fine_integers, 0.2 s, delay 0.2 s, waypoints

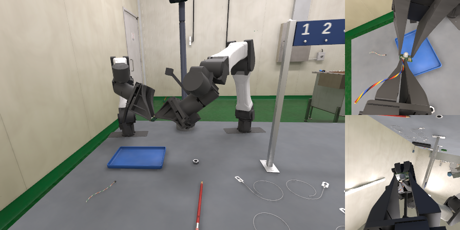R 331 -143 176, 58 77 -27, -80 46 -40, 24. L 347 -115 193, -14 -77 -62, -79 47 -39, 4. Camera 900 -64 369, -95 0 -31, 1 100 -3
33050,-14250,17636,-11664,14505,3511,2374,34661,-11453,19304,10223,-22284,9673,390

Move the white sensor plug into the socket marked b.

33052,-14049,18236,-11689,14216,3511,1374,34662,-11252,19904,10330,-22568,9792,0
